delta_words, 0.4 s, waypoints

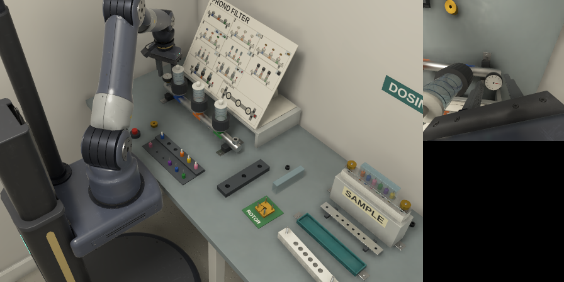R -167 1004 1356, 0 100 -1, -88 1 47, 48. Base. Camera 1892, 0 70 71, 100 1 0

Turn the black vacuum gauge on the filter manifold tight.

R left 1 cw 3 close 20 B500500500
